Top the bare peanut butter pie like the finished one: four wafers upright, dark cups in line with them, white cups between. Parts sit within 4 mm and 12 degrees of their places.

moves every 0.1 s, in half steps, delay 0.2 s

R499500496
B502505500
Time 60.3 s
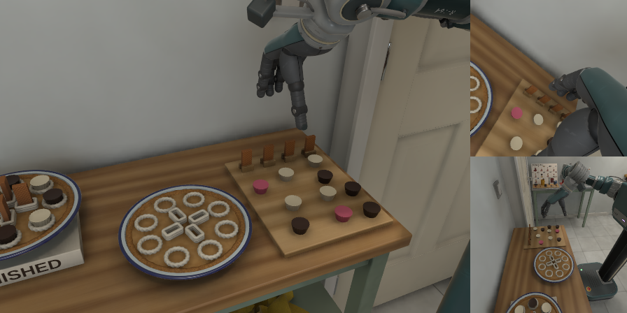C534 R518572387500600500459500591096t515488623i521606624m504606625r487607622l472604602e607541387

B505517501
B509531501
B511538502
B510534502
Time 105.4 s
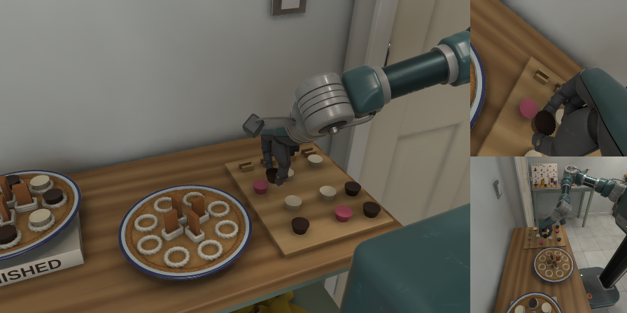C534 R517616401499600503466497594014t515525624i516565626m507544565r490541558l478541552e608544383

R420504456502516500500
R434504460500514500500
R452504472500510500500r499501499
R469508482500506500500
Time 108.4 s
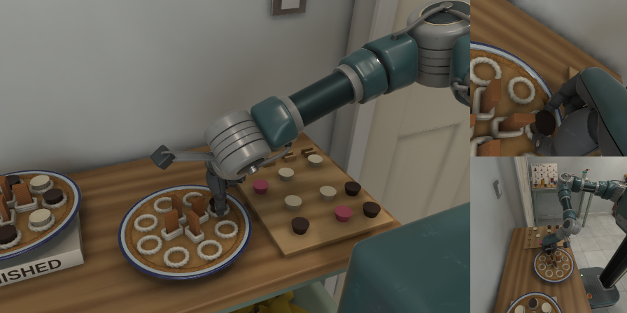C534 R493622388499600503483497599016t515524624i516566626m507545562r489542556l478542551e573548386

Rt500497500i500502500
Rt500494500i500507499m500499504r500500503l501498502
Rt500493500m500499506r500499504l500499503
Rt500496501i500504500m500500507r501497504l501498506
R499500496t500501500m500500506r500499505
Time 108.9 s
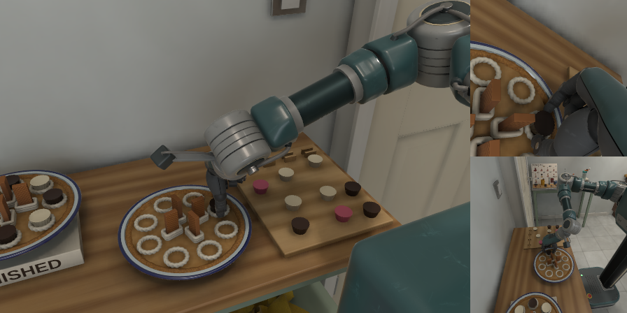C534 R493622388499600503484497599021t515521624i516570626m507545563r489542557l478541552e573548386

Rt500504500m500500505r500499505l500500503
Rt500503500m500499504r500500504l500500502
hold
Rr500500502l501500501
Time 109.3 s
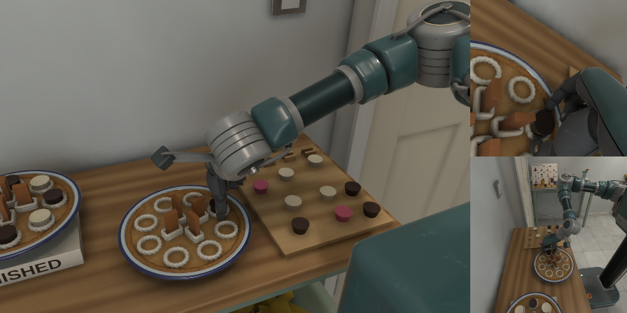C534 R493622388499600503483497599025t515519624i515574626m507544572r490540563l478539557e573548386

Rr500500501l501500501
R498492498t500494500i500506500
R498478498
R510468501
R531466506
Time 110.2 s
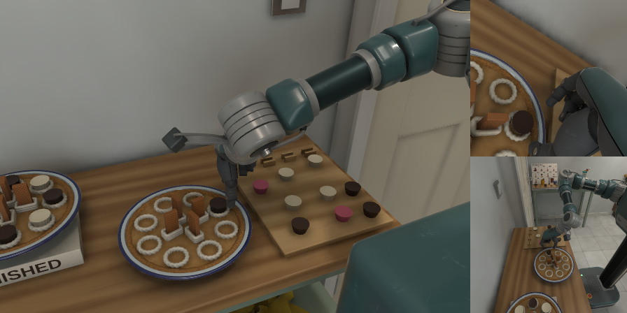C534 R499615390499600503483497599032t515514624i515579626m507543574r490540566l479539559e581544386

R596496526
R596498526e606498475
R596500526
R596500526
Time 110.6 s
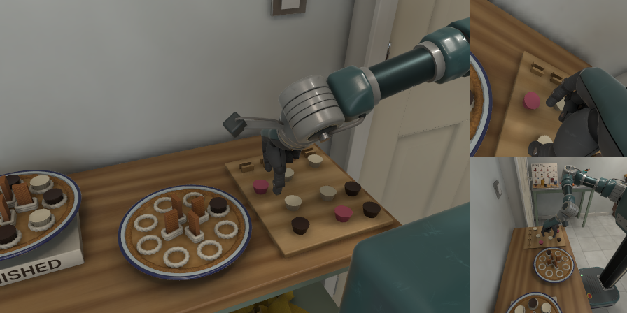C534 R520613396499600503483497599032t515514624i515580626m507543574r490540566l479539559e604543384

R596506524
R596512524
R586520523
R571526519
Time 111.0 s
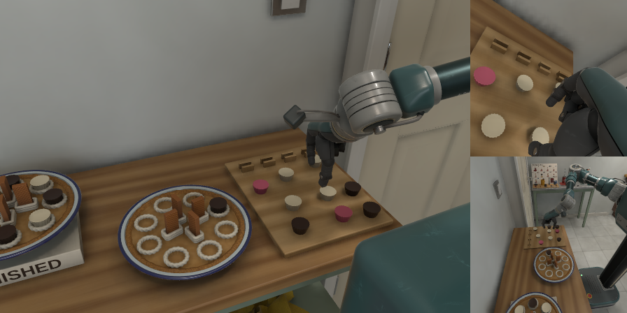C534 R542613402499600503483497599032t515514624i515580626m507543574r490540566l479539559e627545375

R550530512
R527528505
R510520501
R502508500
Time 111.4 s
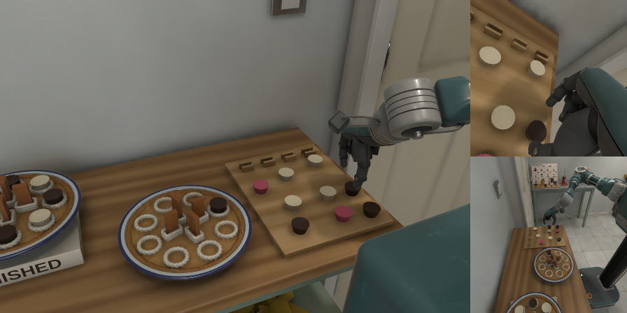C534 R558619407499600503483497599032t515514624i515580626m507543574r490540566l479539559e641550366

R500500498
hold
hold
hold
hold
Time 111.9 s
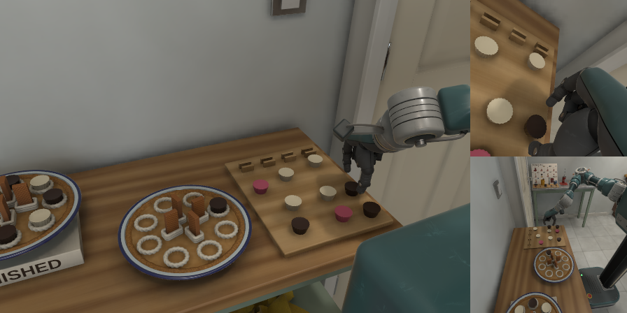C534 R559621407499600503483497599032t515514624i515580626m507543574r490540566l479539559e642552365

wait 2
R498508498t500506500i500495500
R498518498498500498500
R498522496t500506500i500495500
R499520496500500500500t500504500i500494500
R500514498t500504500i500494500e502502500
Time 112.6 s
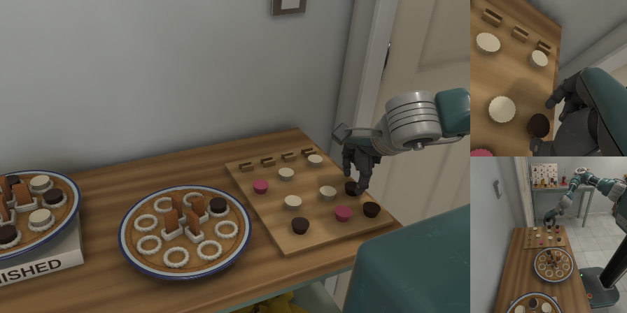C534 R559624407500600502483498599025t515519624i515575626m507543574r490540566l479539559e642552366

R500508498t500504500i500494500e502498500
Rt500504500i500494500e502496500
Rt500504500i500494500
Rt499500500i500498500
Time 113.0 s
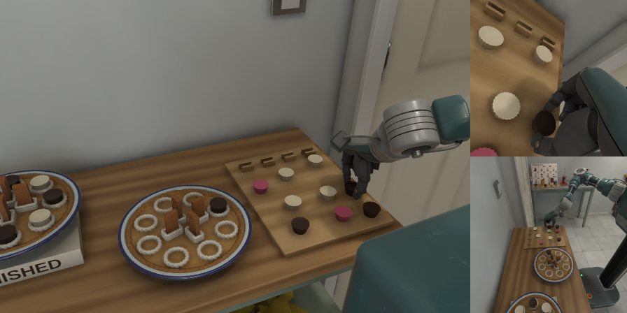C534 R559627407500600502483498599017t515524624i516568626m507543574r490540566l479539559e641552366

Rt500504499i500495498r500500499
R500494498t501509498i501491497m500500497r500500497l500500498
R500470498t501513497i501489497
R496442497m500500497r500500497l501500497
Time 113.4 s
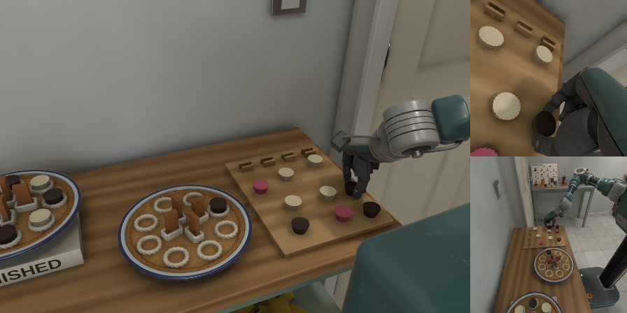C534 R559627407500600502483498599015t515524624i515566625m507543574r490540566l479539559e641552366

R479422493500506500500i501489497m500500497r500500497
R456416489500510500500m500500497r500500497l501501498
R426432485500514500500i502489497m500500497r500500497l500500498e435452543
R405454482500516500500m500500497r500500497l500500498
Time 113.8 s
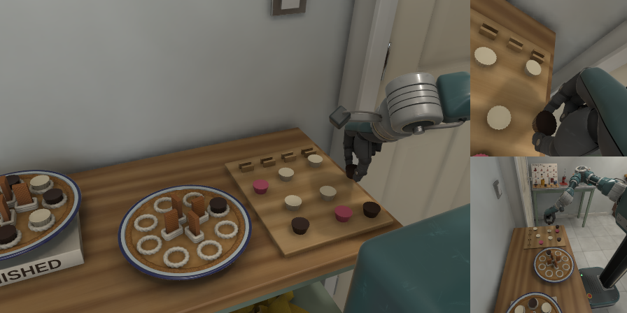C534 R557616407500600503485497599014t515526624i515565625m507543570r490540562l479539556e641549366

R393470479500516498500
R390480478500516500500m500500497r500501498l500501498
R392488477502516500500
R392492477502514500500
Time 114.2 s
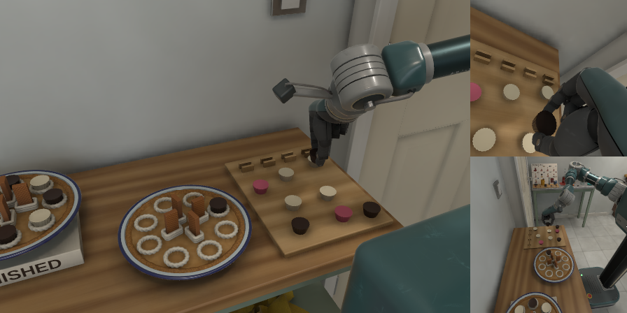C534 R536605403500600502498498600014t515526624i515565625m507543566r490540559l479540554e621540377

R390496476500514500500m500501498r500501499l500501498e369490519
R390498476500516502500e372494508
R390498476502516502500
R390500478502514500500m500501500r499501499
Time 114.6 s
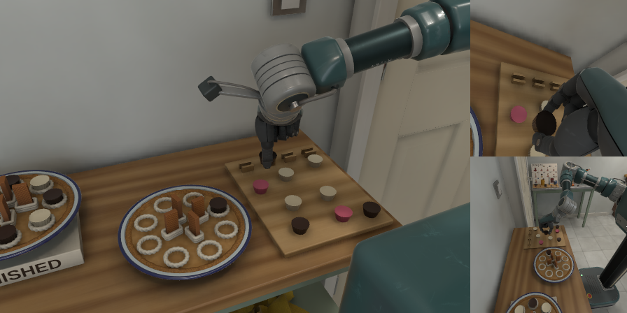C534 R512603399501600502509498600014t515526624i515565625m507544563r490541557l478541551e593536384

R390498478500514500500
R392500477500516502500
R395510479502516502500
R400524478502514502500e391542463
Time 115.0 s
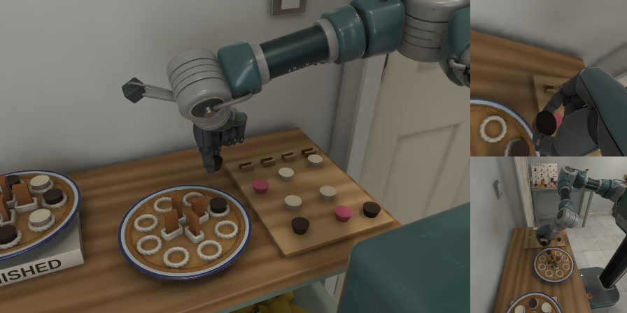C534 R488603394501600502521498598014t515526624i515565625m507545563r490542556l478541551e565537382

R425544483502512500500e420570474
R456558489500512500500e450582484
R481552494500508502500e475574493
R496536497502504502500e492558499
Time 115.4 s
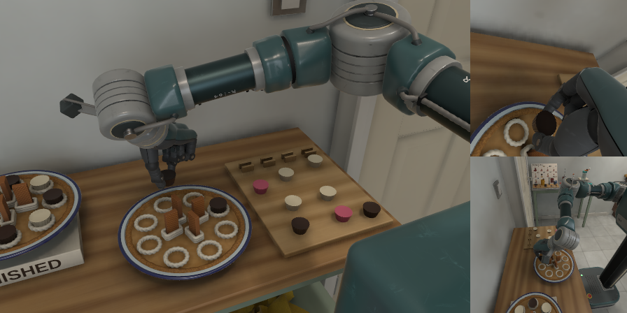C534 R469611390502600503531497595014t515526624i515565625m507545563r490542556l478541551e543546375

R502520498
hold
hold
R502498498500502500500
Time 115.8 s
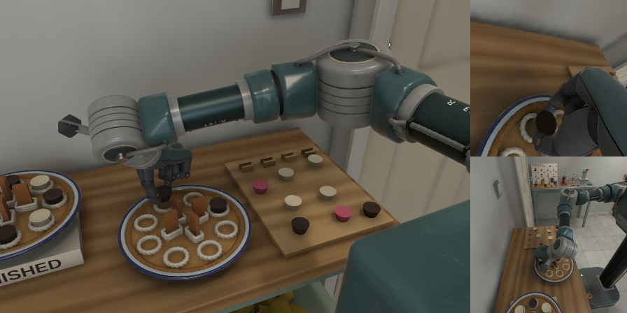C534 R468618390501600503534497594014t515526624i515565625m507545563r490542556l478541551e540558374

hold
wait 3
R500500500
R502500500
R502500498
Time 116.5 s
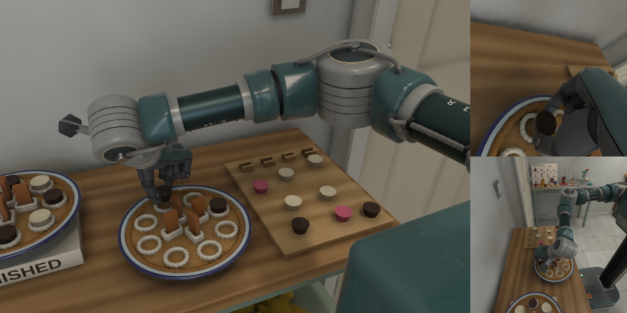C534 R468617390501600503535497594014t515526624i515565625m507545563r490542556l478541551e540558374

hold
hold
R500506498
R500514498
R500516498
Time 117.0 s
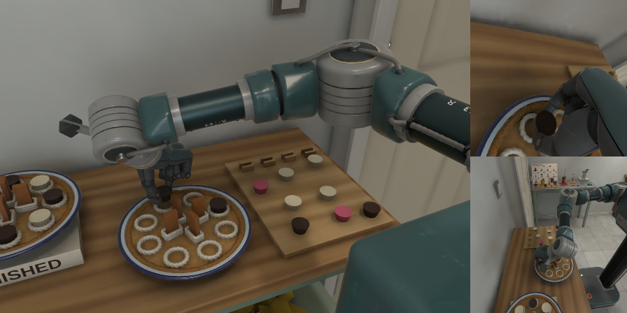C534 R468618390501600503535497594014t515526624i515565625m507545563r490542556l478541551e540558374

R500514498e498522498
R500510498e502526500
R502508498e502524500
R502504498500498500500
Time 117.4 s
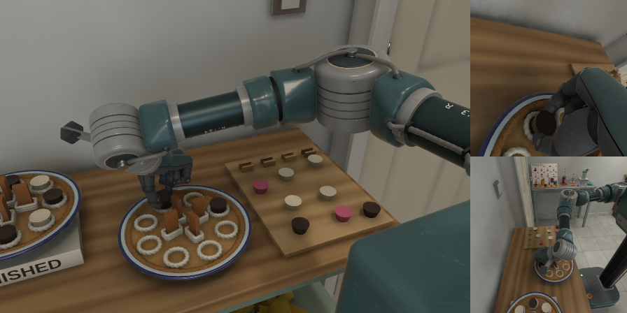C534 R468621390501600503535497594014t515526624i515565625m507545563r490542556l478541551e540561374

hold
R500500498500500500500
hold
Rt502509498i501492498r500501499
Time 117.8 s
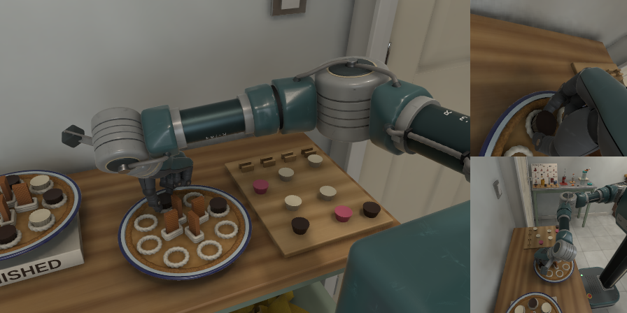C534 R468622390501600503535497594014t515526624i515565625m507545563r490542556l478541551e541564374

Rt500503499i500497499r500501500
R502500498t500499500i500501500r500499500
Rt500499500i500501500r500499500
Rt500498500i500502500
Rt500497500i500502500
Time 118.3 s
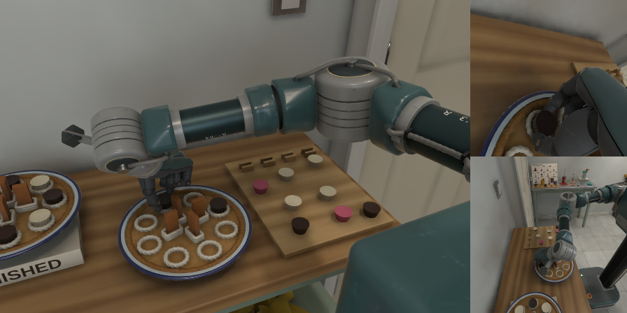C534 R468622390501600503535497594016t515525624i515566625m507545563r490542556l478542551e541564374

Rt500495500i500505500m500499502r500500502l500499501
Rm500499505r500499504l500499503
Rt500499500m500498507l500499503
Rm499499507r500499506l501499506
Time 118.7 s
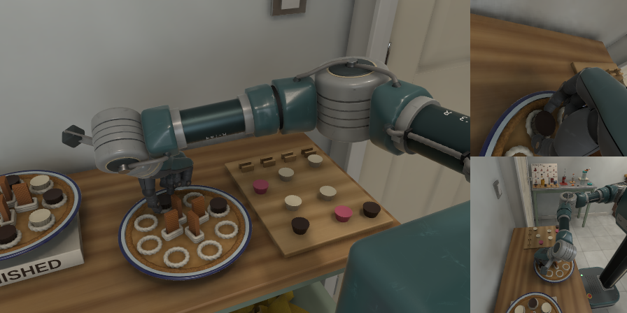C534 R468622390501600503535497594021t515522624i515570625m507545563r490542557l478541551e541564374

Ri500501500m499500506l500500504
Rr500500504l500500503
Rr500500502l500500502
Rr500500502
